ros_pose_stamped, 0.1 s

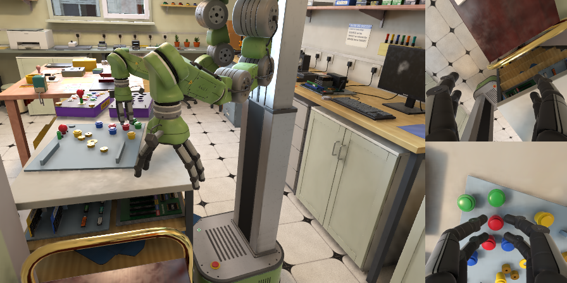R 470 -182 54, -1 0 -100, -9 100 0, 28, tips 19 -22 147, 18 22 146, -18 22 146, -18 -22 147. L 417 463 138, 0 0 -100, 79 -62 0, 126, tips 18 74 147, 18 -74 147, -18 -74 147, -18 74 147. Base. Camera 536 1050 494, -33 -85 -41, -94 34 3
right_pose: {position: {x: 0.4704, y: -0.1821, z: 0.0545}, orientation: {x: 0.044, y: -0.999, z: -0.001, w: 0.003}}
right_gripper: {position: 0.0276}
right_thumb: {thumb_x: 0.0187, thumb_y: -0.0221, thumb_z: 0.1467}
right_index: {index_x: 0.0184, index_y: 0.0216, index_z: 0.1464}
right_middle: {middle_x: -0.0184, middle_y: 0.0218, middle_z: 0.1463}
right_ring: {ring_x: -0.0184, ring_y: -0.0219, ring_z: 0.1467}
left_pose: {position: {x: 0.4165, y: 0.4628, z: 0.1381}, orientation: {x: 0.899, y: 0.438, z: -0.001, w: 0.000}}
left_gripper: {position: 0.1261}
left_thumb: {thumb_x: 0.0184, thumb_y: 0.0740, thumb_z: 0.1466}
left_index: {index_x: 0.0184, index_y: -0.0741, index_z: 0.1465}
left_middle: {middle_x: -0.0184, middle_y: -0.0741, middle_z: 0.1465}
left_ring: {ring_x: -0.0184, ring_y: 0.0741, ring_z: 0.1465}
base: {forward: 0.0000, left: 0.0000, turn_left: 0.000}

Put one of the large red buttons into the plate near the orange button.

right_pose: {position: {x: 0.4705, y: -0.1826, z: 0.0399}, orientation: {x: 0.044, y: -0.999, z: 0.000, w: 0.002}}
right_gripper: {position: 0.0279}
right_thumb: {thumb_x: 0.0187, thumb_y: -0.0225, thumb_z: 0.1469}
right_index: {index_x: 0.0184, index_y: 0.0217, index_z: 0.1464}
right_middle: {middle_x: -0.0184, middle_y: 0.0212, middle_z: 0.1460}
right_ring: {ring_x: -0.0184, ring_y: -0.0221, ring_z: 0.1467}
left_pose: {position: {x: 0.4165, y: 0.4627, z: 0.1381}, orientation: {x: 0.899, y: 0.438, z: -0.001, w: 0.000}}
base: {forward: 0.0001, left: 0.0000, turn_left: 0.000}
